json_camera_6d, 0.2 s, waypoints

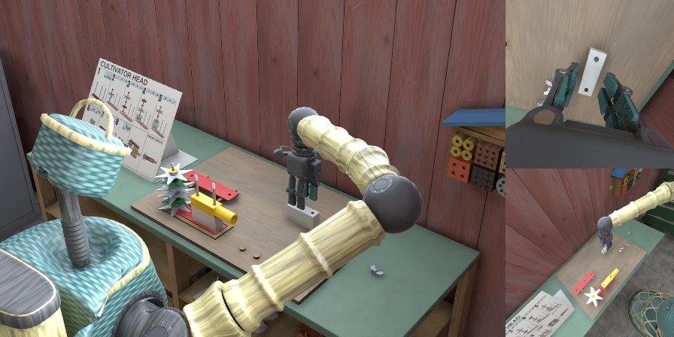R 139 78 1891, 3 84 54, 66 -42 62, 44. Camera 1194, -3 -84 -54
{"arm": {"position": [0.139, 0.078, 1.891], "rotation": [-0.751, -0.337, 0.568, 0.660, -0.419, 0.624], "gripper": 0.044}}

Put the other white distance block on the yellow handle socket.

{"arm": {"position": [0.140, 0.080, 1.893], "rotation": [-0.751, -0.337, 0.568, 0.660, -0.419, 0.624], "gripper": 0.044}}
